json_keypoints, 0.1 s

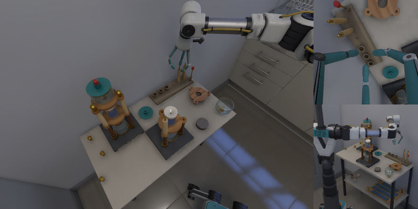R 563 -598 247, 10 -5 -99, 1 100 -5, 36, tips 0 -25 199, 21 12 199, -21 12 199. Base. Camera 395 33 835, 26 -50 -83, -92 -40 -4
{"arm": {"points": [551.1, -591.8, 366.3, 563.3, -625.8, 248.5, 563.7, -569.6, 245.7], "thumb": [0.0, -24.8, 199.5], "index": [20.9, 12.5, 199.4], "middle": [-21.1, 12.1, 199.1]}, "base": [0.0, 0.0, 0.000]}

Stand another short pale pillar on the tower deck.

{"arm": {"points": [563.1, -658.1, 337.7, 575.9, -692.9, 220.2, 576.3, -637.0, 217.0], "index": [21.0, 12.0, 200.2], "middle": [-21.2, 12.2, 199.0]}, "base": [-0.1, 0.0, 0.000]}
